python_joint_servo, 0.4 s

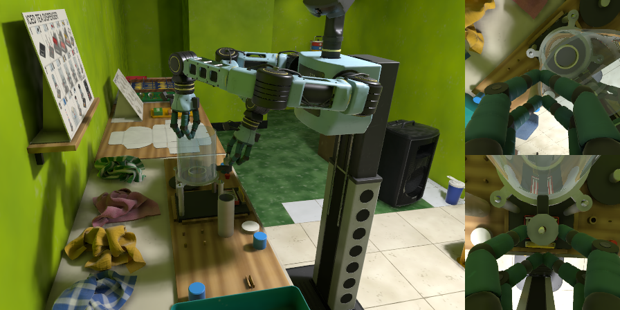R joints 96 20 -110 126 -118 78 19, 368 -19 966, 37 1 -93, 5 -100 0, 29, tips 18 -22 130, 19 23 131, -19 6 126, -19 -6 125. L joints 98 12 -89 66 -85 95 -76, 541 32 1099, 0 1 -100, -66 -75 -1, 0, tips 18 3 131, 19 -8 132, -19 -6 131, -19 6 131. Torso joints 765. Base. Camera 640 1082 1484, -21 -89 -40, -97 23 2
right.servo_j([1.667, 0.357, -1.926, 2.201, -2.064, 1.366, 0.326])
right.gripper.move(0.029)
right.move_thumb(0.018, -0.022, 0.130)
right.move_index(0.019, 0.023, 0.131)
right.move_middle(-0.019, 0.006, 0.126)
right.move_ring(-0.019, -0.006, 0.125)
left.servo_j([1.703, 0.201, -1.553, 1.159, -1.479, 1.665, -1.325])
left.gripper.move(0.000)
left.move_thumb(0.018, 0.003, 0.131)
left.move_index(0.019, -0.008, 0.132)
left.move_middle(-0.019, -0.006, 0.131)
left.move_ring(-0.019, 0.006, 0.131)
torso.move(0.765)
base.move(0.000, 0.000, 0.000)

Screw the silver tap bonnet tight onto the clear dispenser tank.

right.servo_j([1.528, 0.093, -1.784, 1.822, -1.846, 1.714, 1.098])
right.gripper.move(0.014)
right.move_thumb(0.019, -0.005, 0.125)
right.move_index(0.019, -0.001, 0.122)
right.move_middle(-0.019, 0.000, 0.123)
right.move_ring(-0.019, 0.000, 0.123)
left.servo_j([1.701, 0.201, -1.554, 1.160, -1.478, 1.665, -1.324])
left.move_thumb(0.019, -0.003, 0.129)
left.move_index(0.019, 0.003, 0.128)
left.move_middle(-0.019, 0.001, 0.128)
left.move_ring(-0.019, -0.002, 0.127)
